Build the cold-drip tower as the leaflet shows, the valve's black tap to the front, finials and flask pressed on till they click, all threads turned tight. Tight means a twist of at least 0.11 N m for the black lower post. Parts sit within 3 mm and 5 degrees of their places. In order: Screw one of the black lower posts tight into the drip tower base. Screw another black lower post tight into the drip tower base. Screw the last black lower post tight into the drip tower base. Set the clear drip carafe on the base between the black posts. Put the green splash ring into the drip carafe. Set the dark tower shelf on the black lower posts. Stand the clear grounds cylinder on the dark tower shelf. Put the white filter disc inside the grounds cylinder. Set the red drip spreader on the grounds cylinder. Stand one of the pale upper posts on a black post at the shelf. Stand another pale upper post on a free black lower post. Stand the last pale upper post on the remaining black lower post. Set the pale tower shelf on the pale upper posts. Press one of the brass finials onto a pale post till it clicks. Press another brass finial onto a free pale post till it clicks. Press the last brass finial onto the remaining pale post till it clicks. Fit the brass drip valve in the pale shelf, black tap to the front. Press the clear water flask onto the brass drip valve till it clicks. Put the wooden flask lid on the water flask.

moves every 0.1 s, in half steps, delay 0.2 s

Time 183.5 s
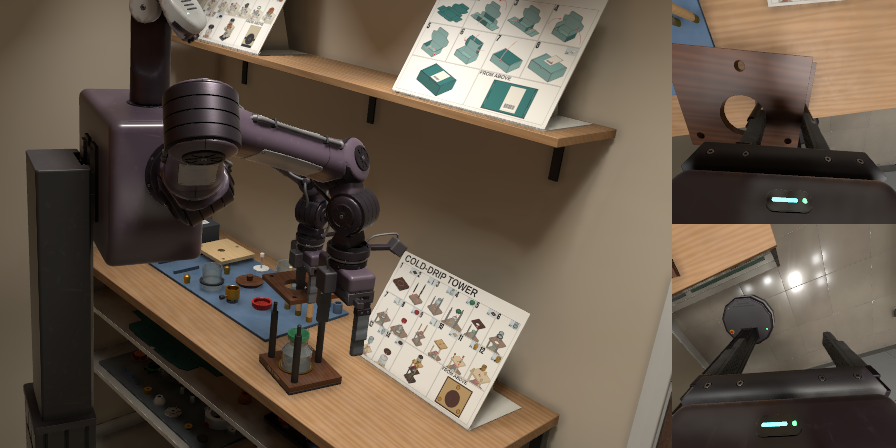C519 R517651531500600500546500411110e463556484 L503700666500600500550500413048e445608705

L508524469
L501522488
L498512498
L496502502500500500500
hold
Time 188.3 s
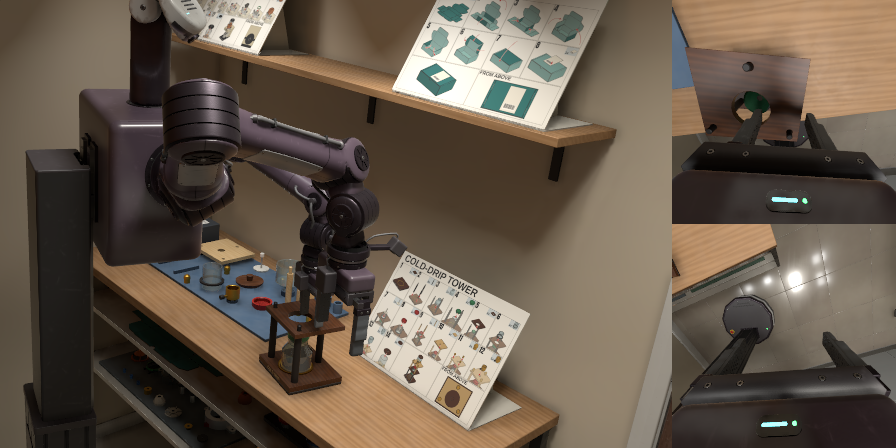C519 R517651531500600500546500411110e463556484 L506707659502600501550500413061e449613701

L489500540505502491500
L493500523503502494500
L495500509
hold
hold
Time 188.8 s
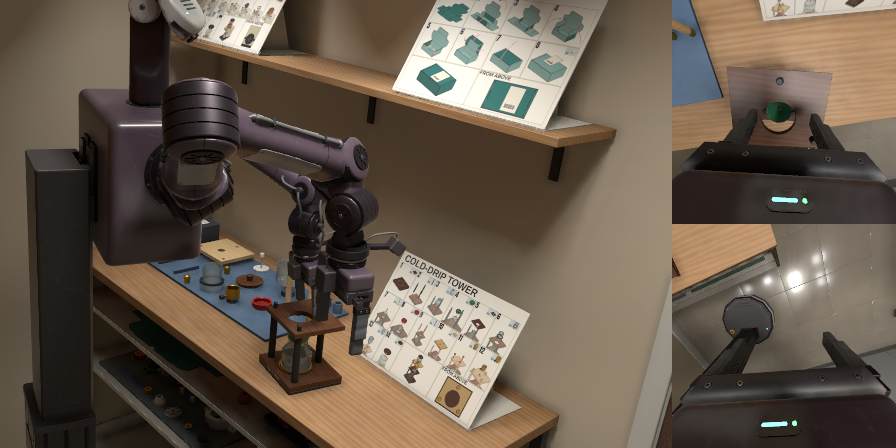C519 R516651531500600500546500411110e463556484 L504706670511599506547500412075e440612708

hold
B500503501
B501511505
B502522511
B503533516
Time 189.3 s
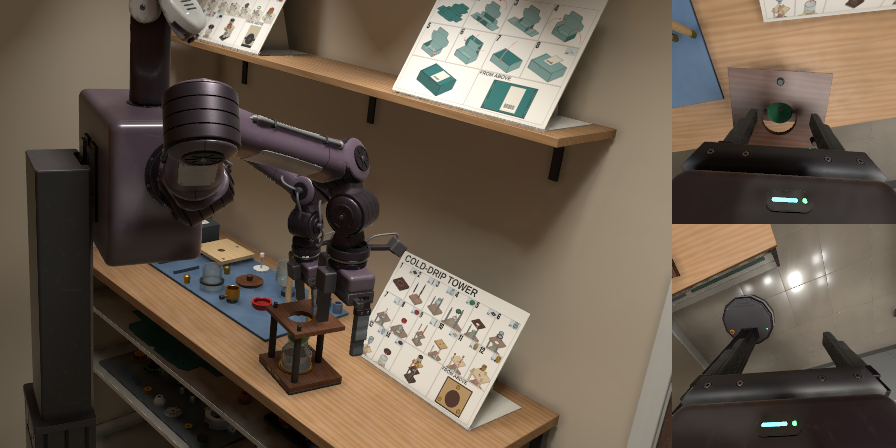C519 R517651531500600500546500411110e463556484 L504706670511599506547500412075e440612708

B504542520
B505550524
B505555527
B505559529
B505562530
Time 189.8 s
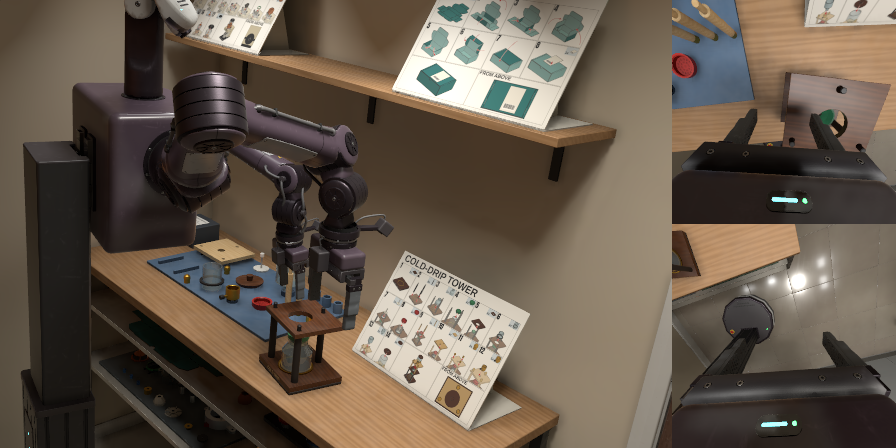C519 R511651561500600500553500415110e462556513 L488706698511599507554500416075e419612734

B505562530
B504560529
B504556527
B504551525
B504544521
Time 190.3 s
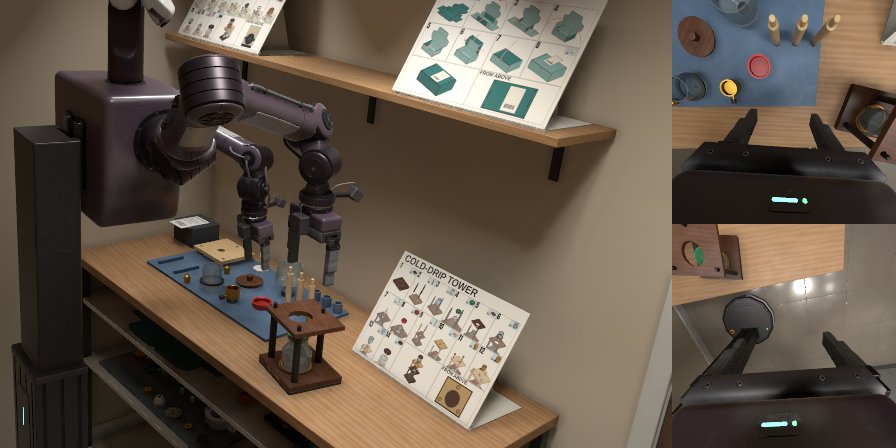C519 R500651603500600500562500422110e455556549 L461706736510599508563500422075e389612764

B504535517
B503525512
B501515508
hold
hold
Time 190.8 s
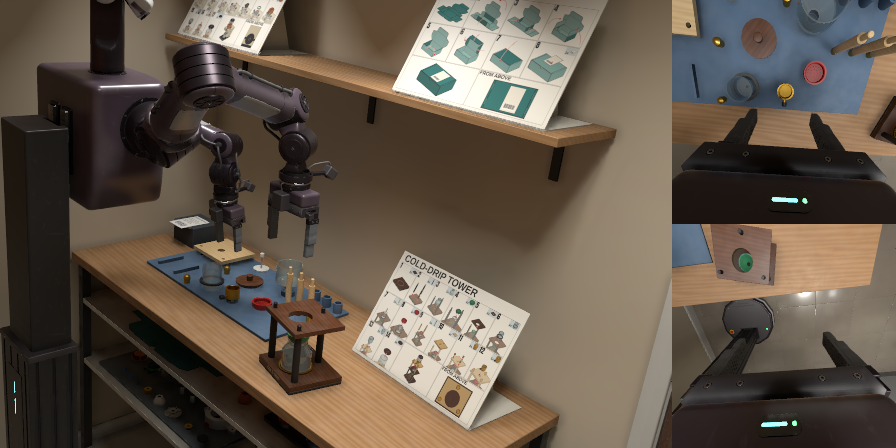C519 R490651628500600500567500426110e451556568 L443706758510599508568499427075e372612779

hold
hold
hold
hold
hold
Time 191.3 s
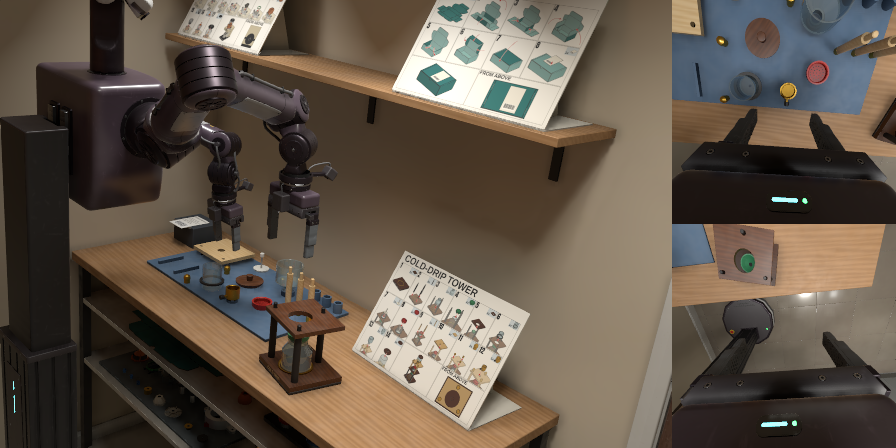C519 R491651626500600500567501426110e451556568 L443706757509599509568500427075e372612778

hold
hold
hold
L488516518503502496500
L476536537507502491500
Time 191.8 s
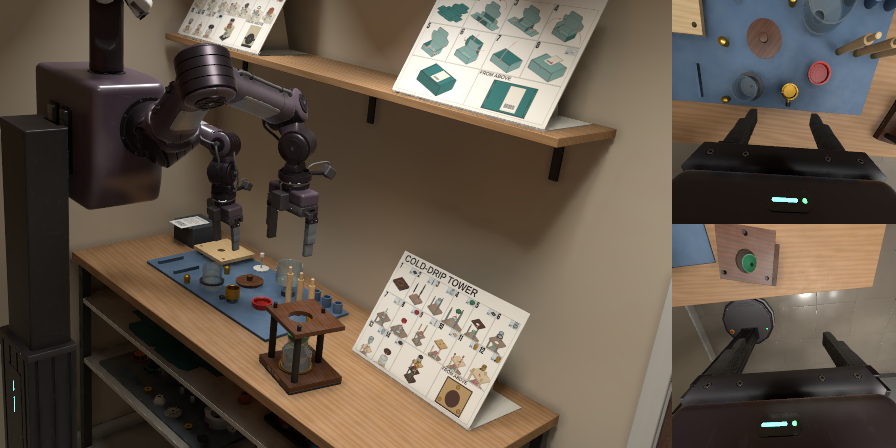C519 R490651627500600500567500426110e451556568 L442706758509599509568500427075e372612779

L465554557511504489500
L460562567514506484500
L460562565514504484500
L466554554512504486500e454508504
L477538539509502489500
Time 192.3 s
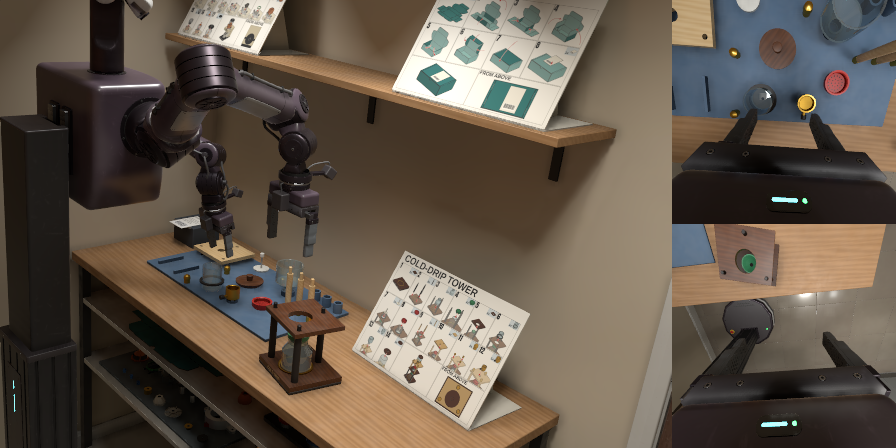C519 R490651627500600500567500426110e451556568 L437717769518597516566500425075e361615780

L485524526505502493500
L491512511
L497502504502500498500
L498498500
hold
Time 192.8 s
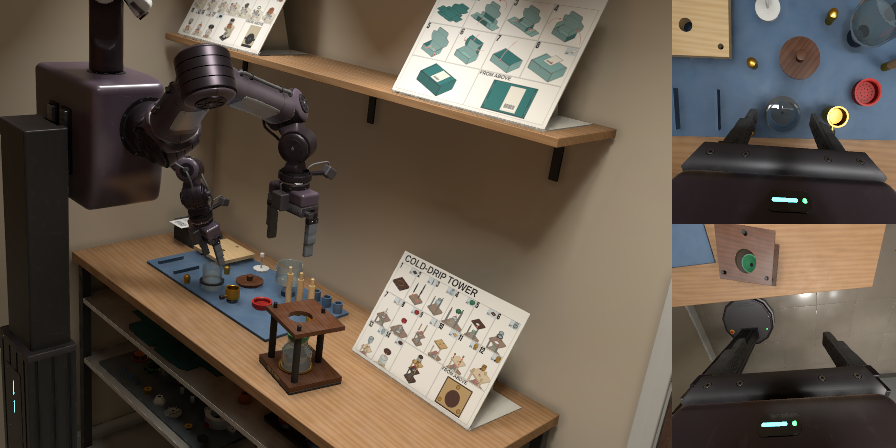C519 R490651627500600500567500426110e451556568 L431726779526594522564500423075e352617781

hold
hold
L498512498
L498528496
L496538497
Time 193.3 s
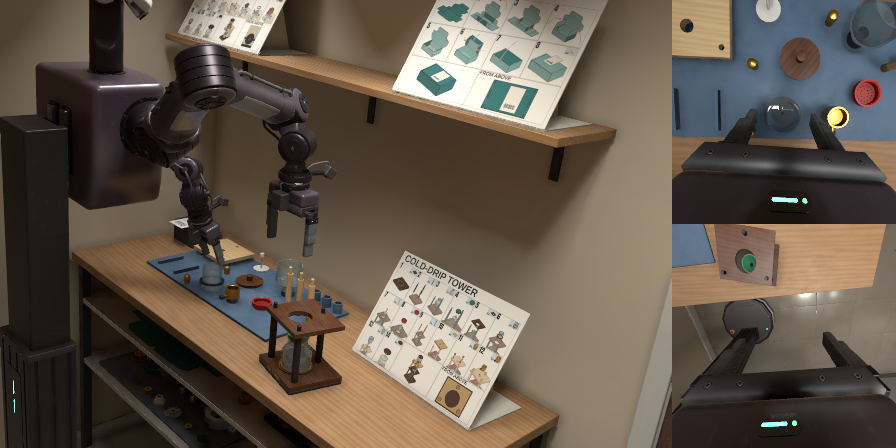C519 R490651627500600500567500426110e451556568 L431727779526594522564500423075e352618781

L498540500
L498534498
L498522500
L498510500
hold
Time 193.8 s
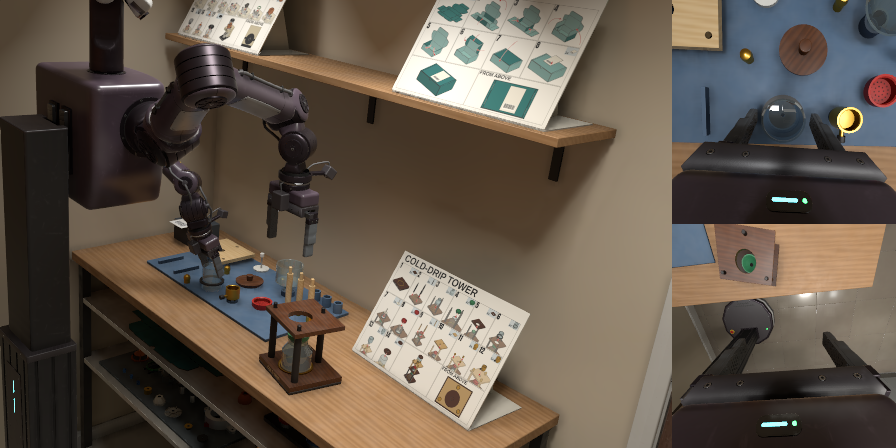C519 R490651627500600500567500426110e451556568 L431736779526594522564500423075e355622779

hold
L498498498500500500460
L498500500500500500460
L498500500500500500460
hold
L498498498500500500460
L498498498500500500460
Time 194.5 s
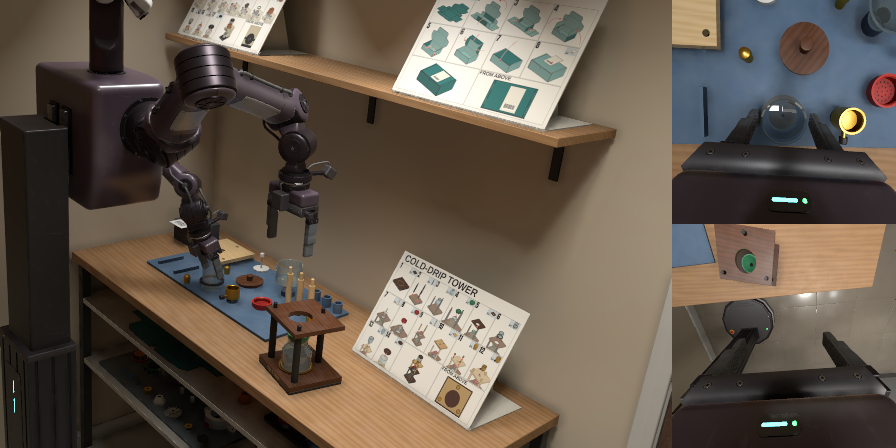C519 R490651627500600500567500426110e451556568 L431737779526594522564500423059e355623779

L498498500500500500490
L498498500500500500490
L498498500500500500490
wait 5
L500478498
L505456493500502500500e497476508
L524436483500508500500e509470509
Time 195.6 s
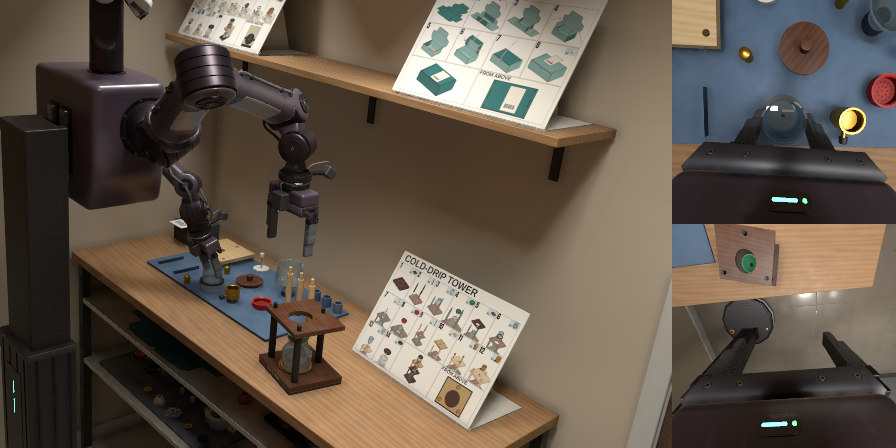C519 R490651627500600500567500426110e451556568 L431737779526594522564500423058e355622779

L543428469500514500500e521470508
L559424459500518500500
L567426454500520500500
L569430451500522500500
L571434451500522500500e560476493
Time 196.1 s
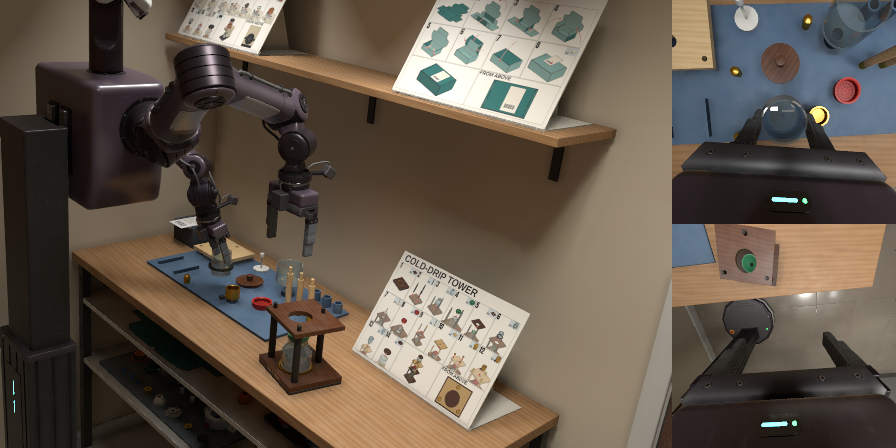C519 R490651627500600500567500426110e451556568 L442719772528594519555500416058e361615780

L571434451500522500500e561474491
L569434451500522500500e561476487
L561442456500518500500e555478485
L552450464500516500500e548480484
L537462473500512498500e535482488
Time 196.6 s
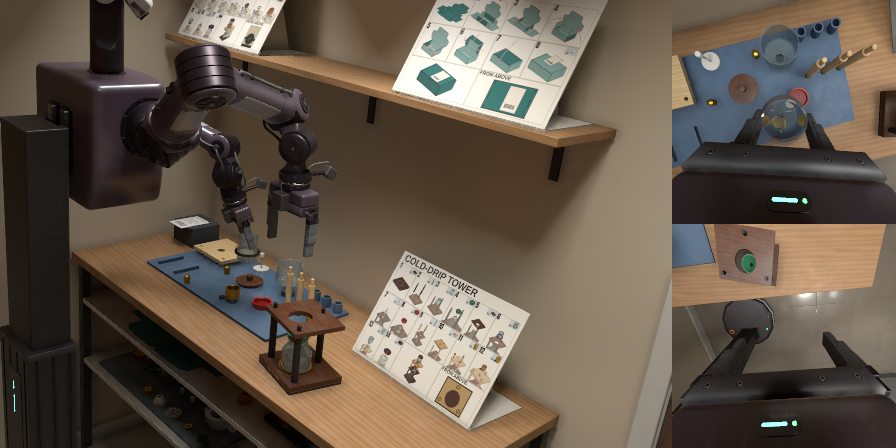C519 R491651627500600500567500426110e451556568 L462701758532594513537500407058e377608777

L522474483500508498500e521492491
L507488493e511498495
L500496498
hold
hold
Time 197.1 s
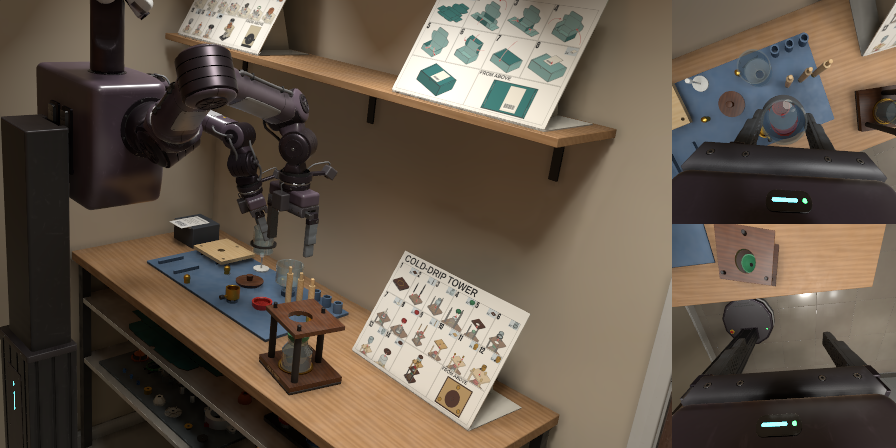C519 R491651627500600500567500426110e451556568 L470694753533594510529500404058e382606776

hold
L498498500 B500501494
B499502484
B498504472
B498505461
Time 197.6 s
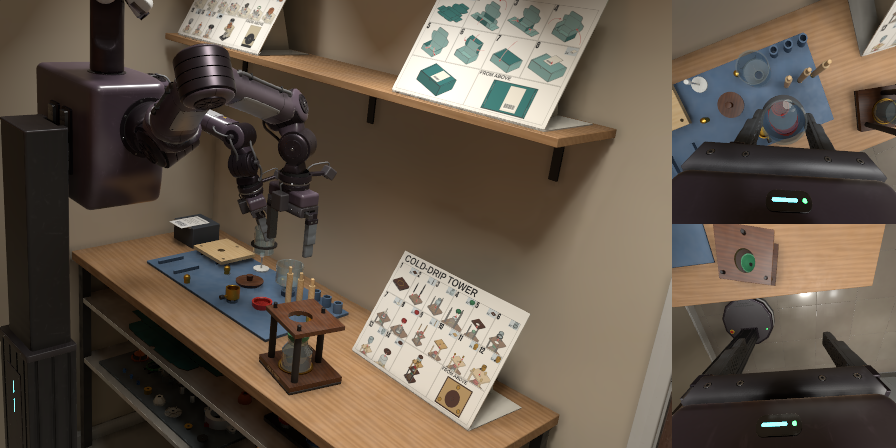C519 R490651626500600500566500425110e450556568 L471694752533594509528500404058e382606775

B498506451
B497507443
B497508436
B497509430
B497509425
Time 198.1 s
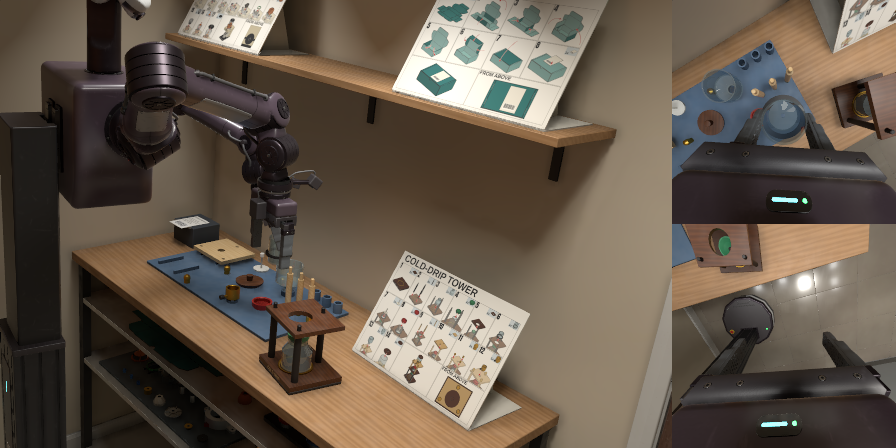C519 R480651607500600500552500415110e433556558 L483694735534594503510500401058e398606774

B497510424
B496510423
B496509425
B497509428
B497509433
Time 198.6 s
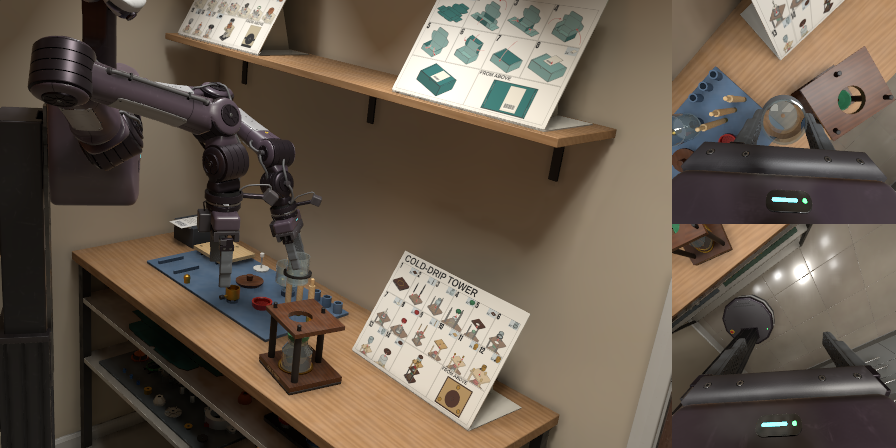C519 R455651580500600500523500403110e391556548 L497694700534594493479500402058e432606762

B497508440
B498506448
B498505457
B498504467
B499503478
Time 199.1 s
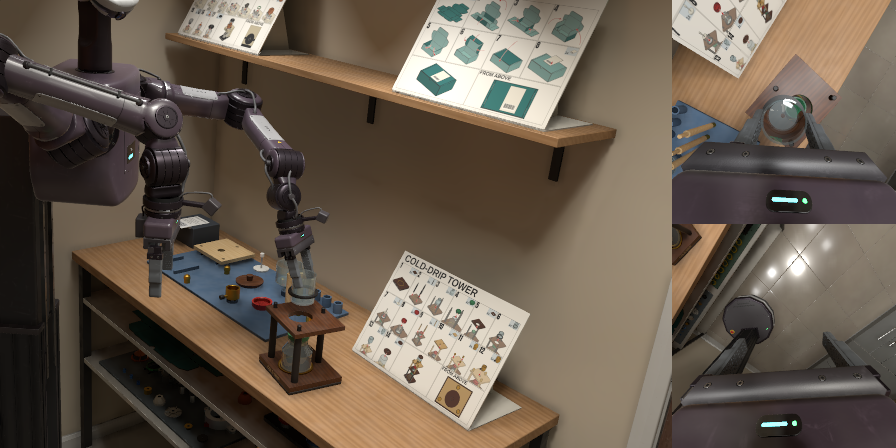C519 R433651566500600500501500400110e364556549 L501694674531594485458500409058e450606749

B500501489
hold
hold
hold
hold
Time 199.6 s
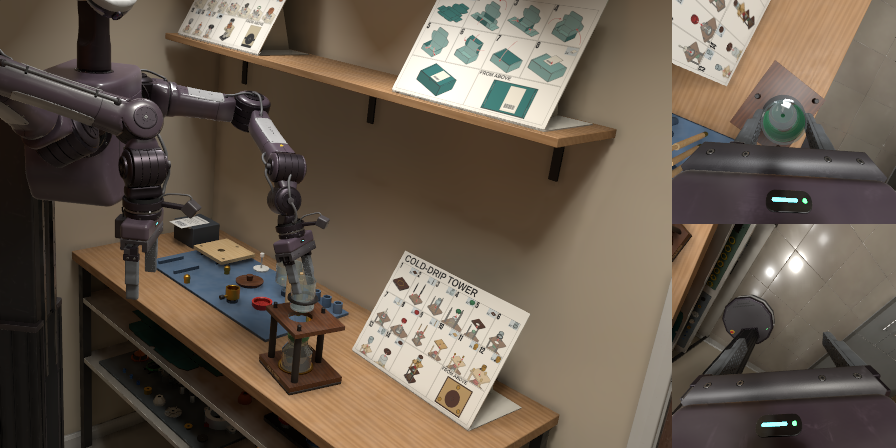C519 R428651564500600500497500400110e359556549 L501694669530594484454500411058e453606746

hold
L494506503
L492514503
L494516503
L496512502
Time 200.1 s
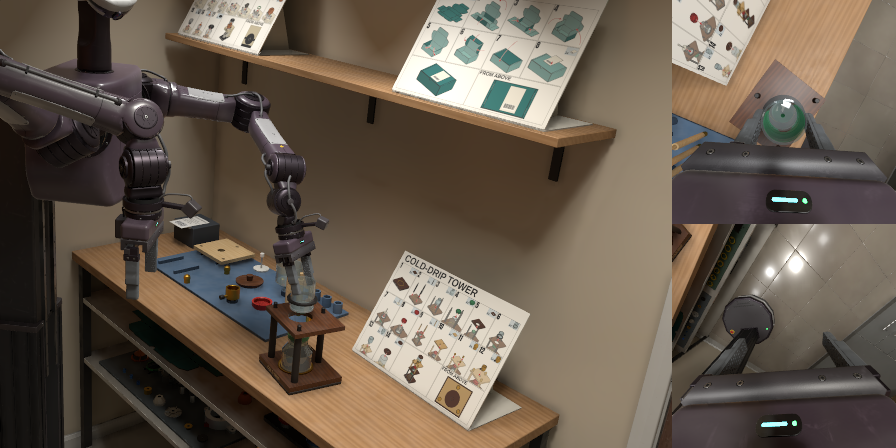C519 R428651564500600500497500400110e359556549 L500696669531594484454500411058e453607747

L496506502500502500500
hold
hold
hold
hold
hold
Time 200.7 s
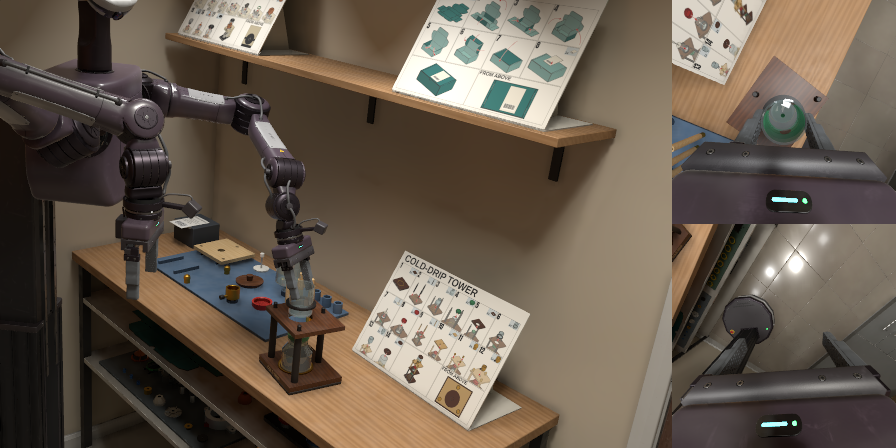C519 R428651564500600500497500400110e359556549 L500698669530594484454500411058e453608746

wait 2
L498500502
L498502502
L498504502
L498508502
L498510502
L496508502
L496508502
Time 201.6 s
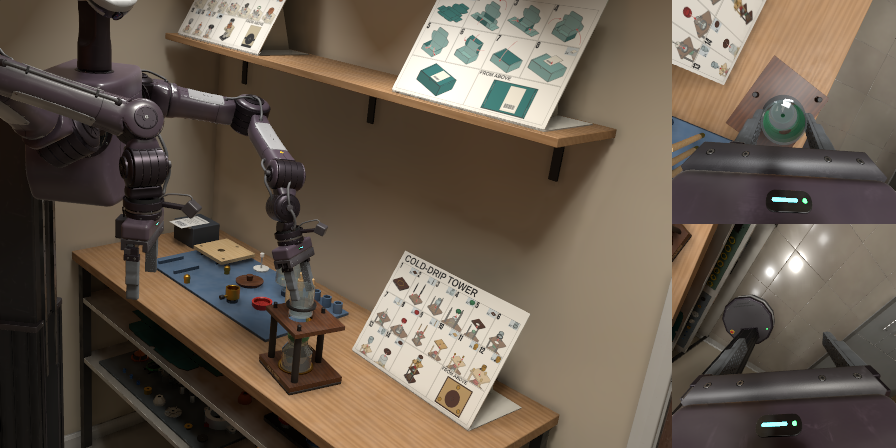C519 R428651564500600500497500400110e359556549 L500699669530594484454500411058e453609746

L496508502
L498508502
L498508502500498498500
L498510504
L498516502
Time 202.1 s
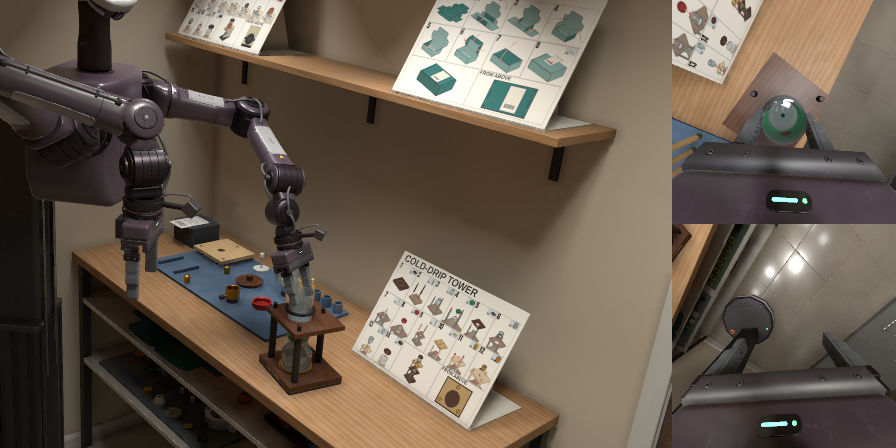C519 R428651564500600500497500400110e359556549 L500701669530594484454500411058e453610746

L500500502500500500500
hold
hold
L496496502
hold
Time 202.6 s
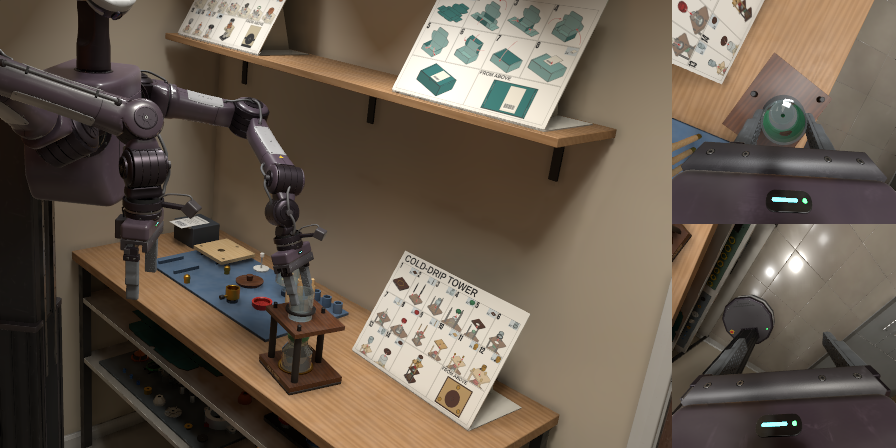C519 R428651564500600500497500400110e359557549 L500702669531594484454500411058e453610746

hold
L498498502
L500504502
L498508502
L496510502
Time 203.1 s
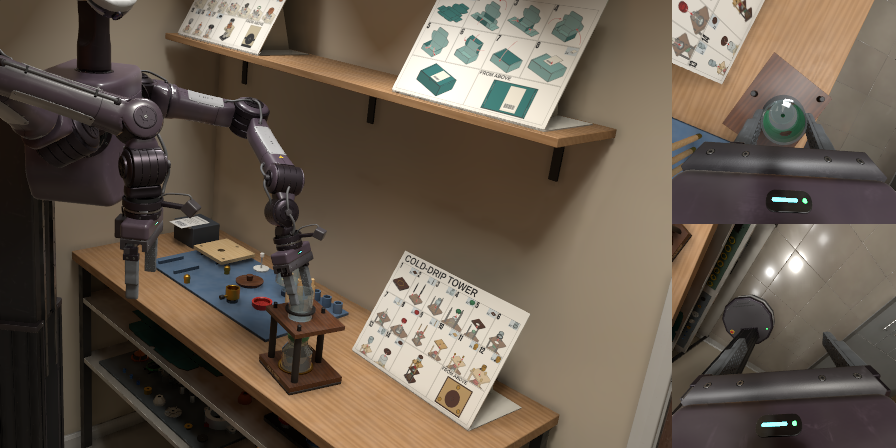C519 R428651564500600500497500400110e359556549 L500702669531594484454500411058e453611746

L496508502
L496508502
L496508502
L496508502
L498508502502500500500
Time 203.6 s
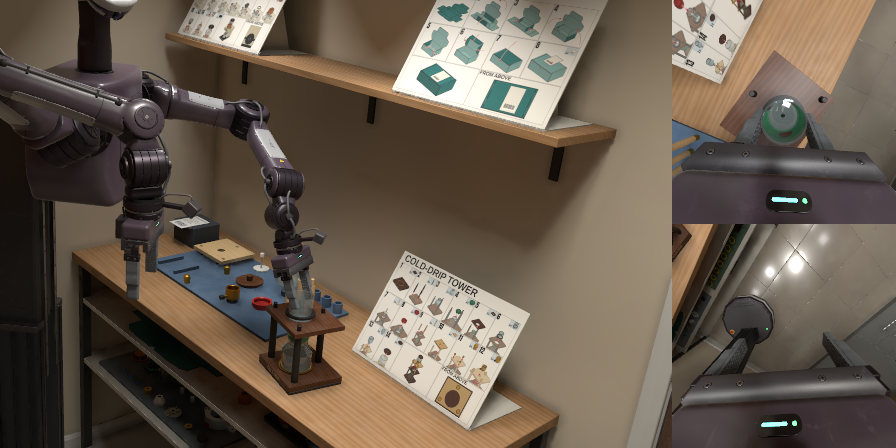C519 R428651564500600500497500400110e359556549 L500705669531594484454500411058e453612746

L498504502
hold
hold
L498502502500500500511
hold
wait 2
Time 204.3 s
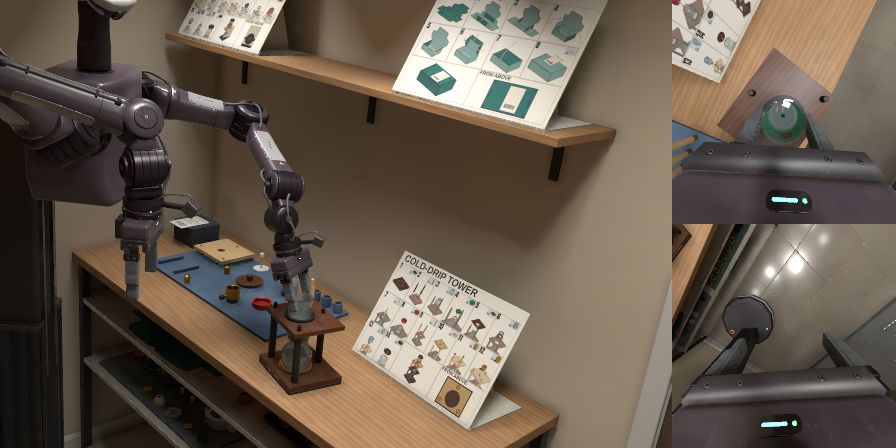C519 R428651564500600500497500400110e359556549 L500706669531594484454500411058e453613745

hold
hold
hold
hold
hold
hold
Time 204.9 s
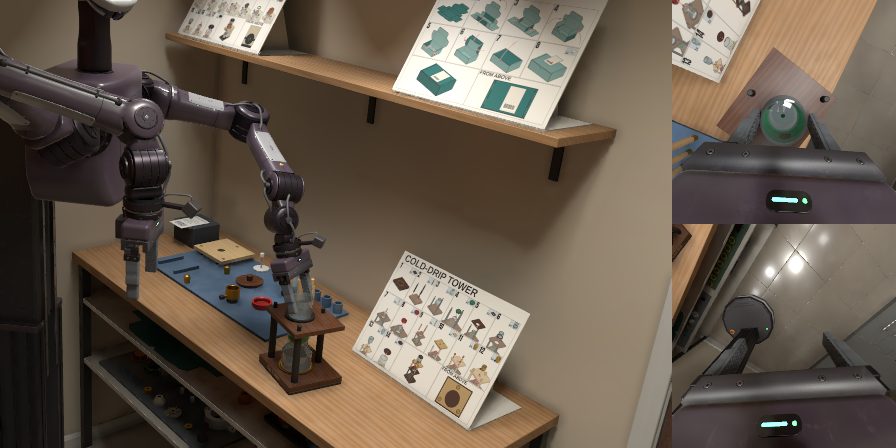C519 R428651564500600500497500400110e359556549 L500706669531594484454500411069e453613745

L498476502
L498452504
L497444508
L492450517500498500461e499470512
L487462542500492502500
L481478573502486504500
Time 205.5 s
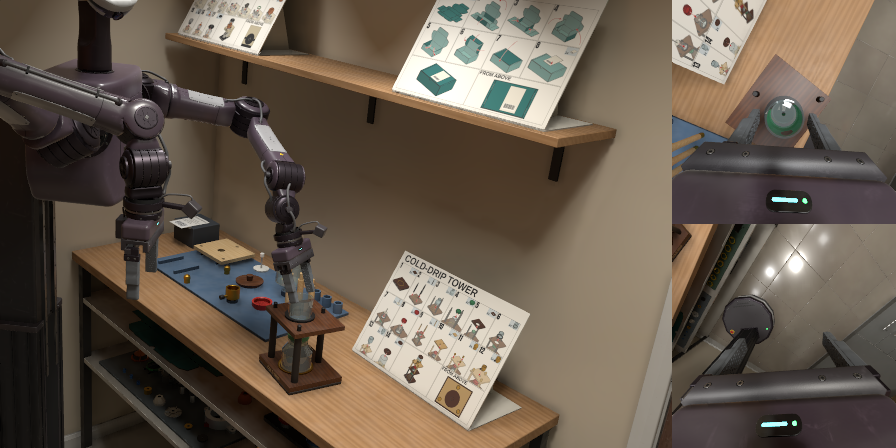C519 R428651564500600500497500400110e359556549 L500697670531594484454500411069e453607748

L475494594503482506500
L474504602503480506500
L474514606503480508500e461496561
L474518604501480508500e457498558
L474520602501480506500e452500556
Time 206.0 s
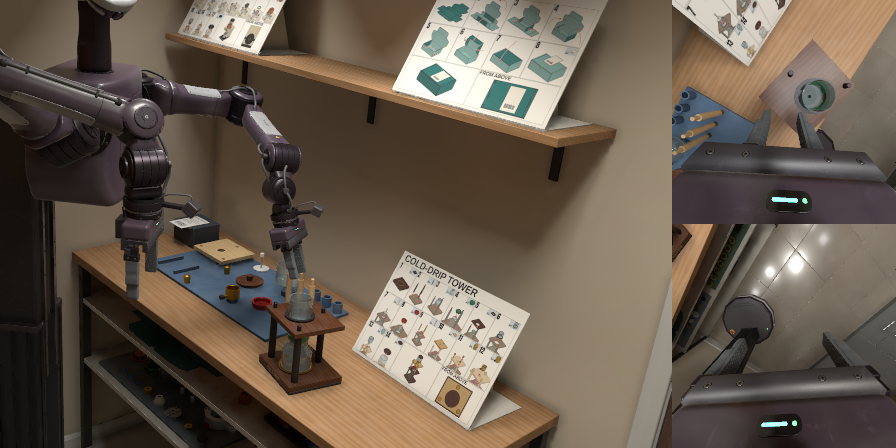C519 R428651565500600500497500400110e359556549 L495694692529595491468501405030e444605765

L472522602501480506500e450500552
L472524602501480508500e449500548
L472524604501482508500e449500542
L474522604501480506500e448498538
L474522602501480506500
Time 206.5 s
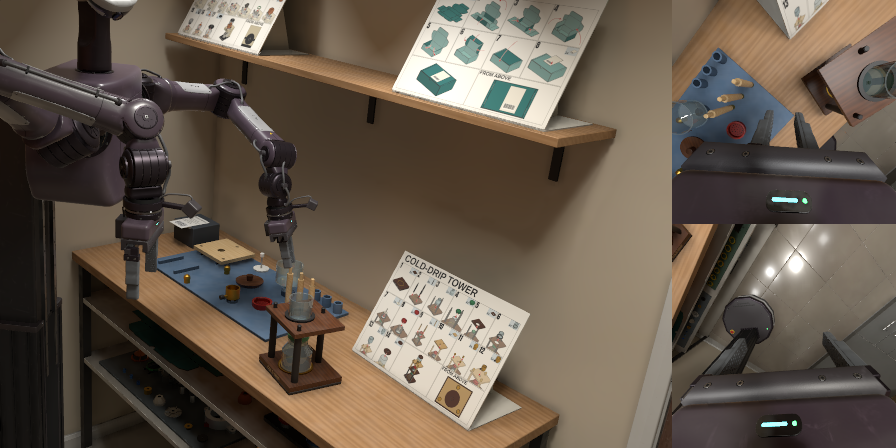C519 R428651564500600500497500400110e359556549 L488700720523597497487500401030e429605780

L472524602501480506500
L472524602501480506500
L474522600501480506500
L474522600501480508500
L474522600499480506500
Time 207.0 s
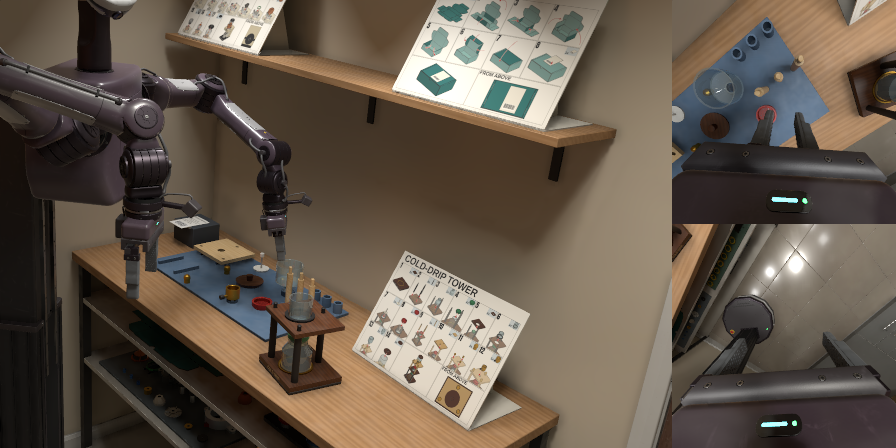C519 R428651565500600500497500400110e359556549 L481707749518598501506500400030e415605789

L474522600499480506500
L472520600499480506500
L472522600499480506500
L474522600499480506500
L474522598499480506500e500498502
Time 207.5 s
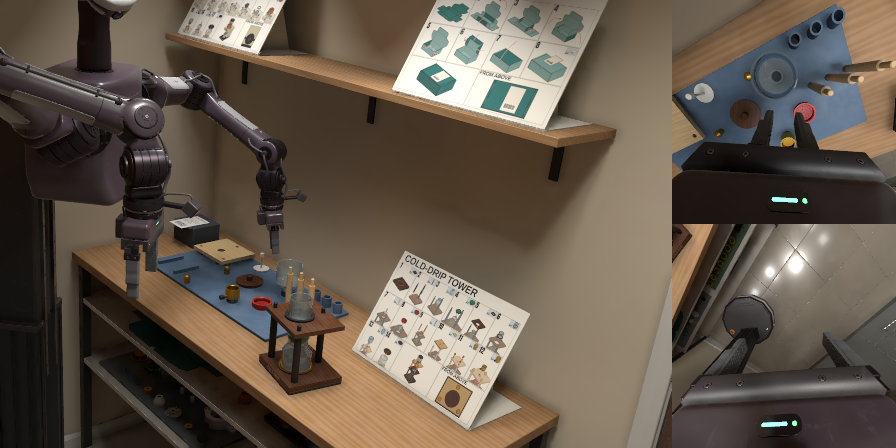C519 R428651565500600500497500400110e359556549 L474713777511599503525500403030e405604792

L474522598499482506500
L476522598499482506500
L471528596497480506500
L475530592497480504500
L478532581498484504500
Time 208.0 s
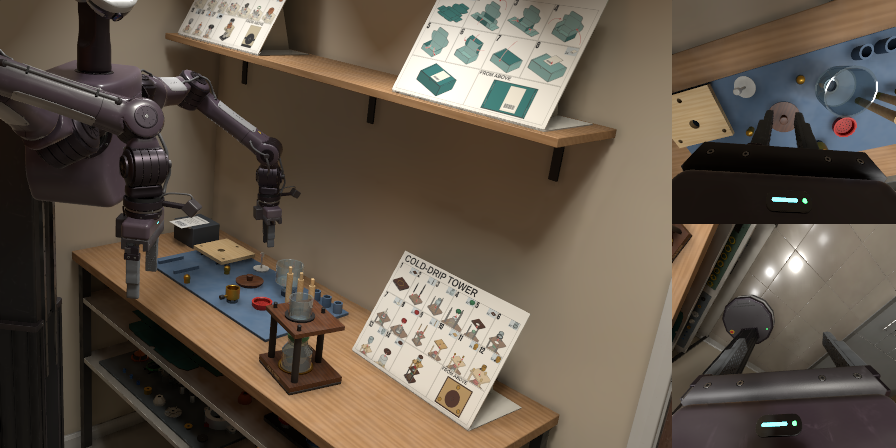C519 R428651565500600500497500400110e359557549 L468720804504600502542500409030e407606792

L482532565498488504500
L487528542500490502500
L493522523
L497512508
hold
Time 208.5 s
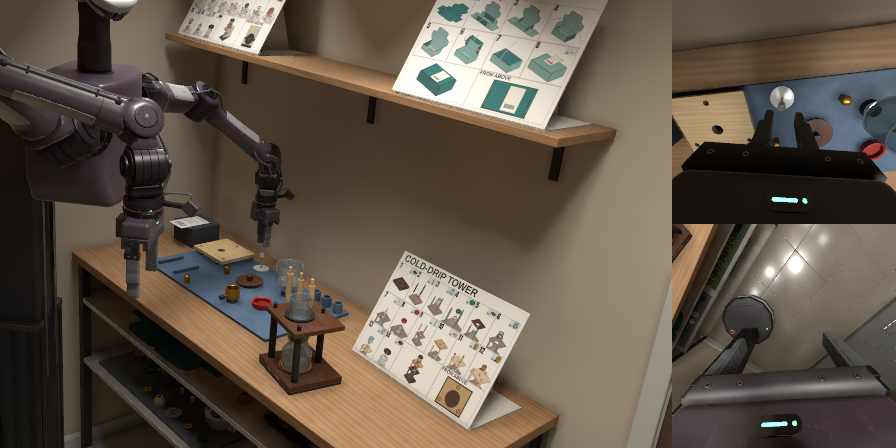C519 R428651565500600500497500400110e359557549 L464729822500600500553500415030e414613788

hold
hold
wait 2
L498498496
hold
hold
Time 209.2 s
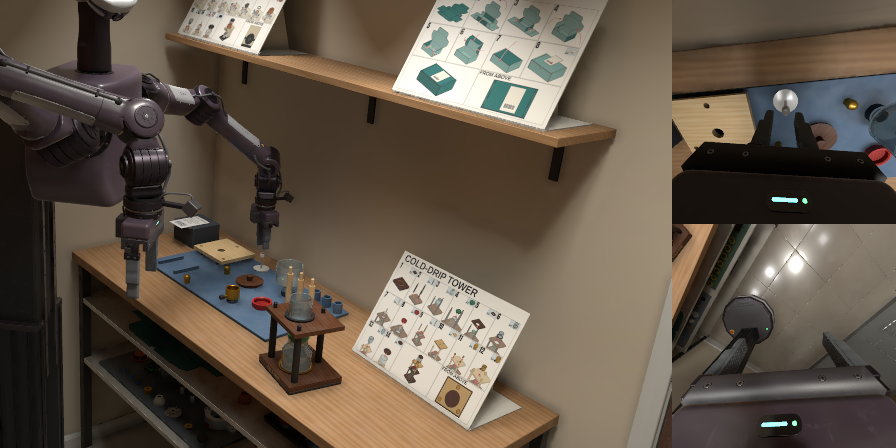C519 R428651565500600500497500400110e359557549 L464730823500600500553500415030e414613788

hold
L499514494
L499532492498500500500
L499534494
L498528498
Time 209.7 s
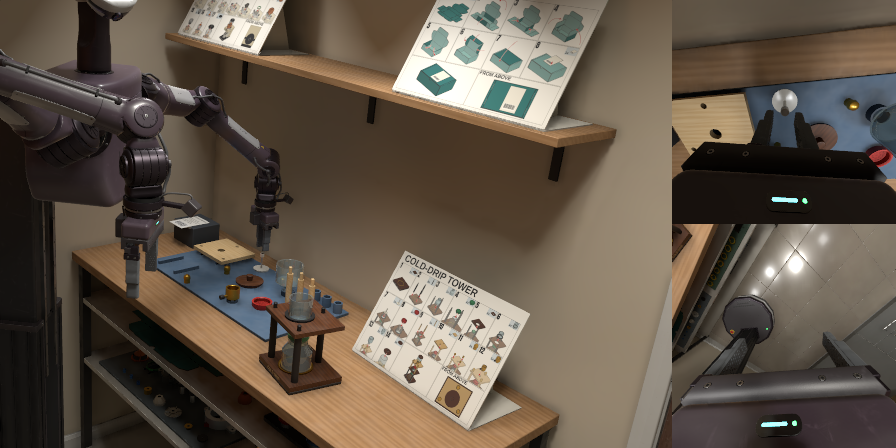C519 R428651565500600500497500400110e359557549 L464734822500600500553500416030e416616786

L498514500
L498502498
hold
L496498498502500500470
hold
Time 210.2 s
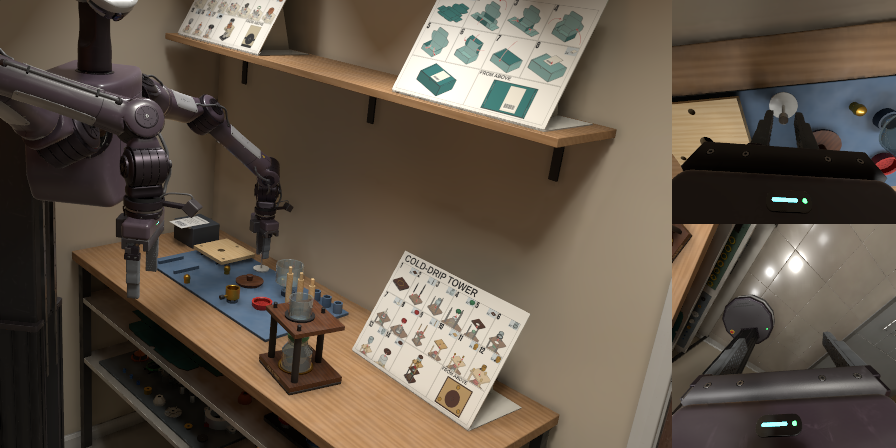C519 R428651565500600500497500400110e359557549 L464738822500600500553499415030e417619785

L500498498500500500500
L500498500
hold
hold
hold
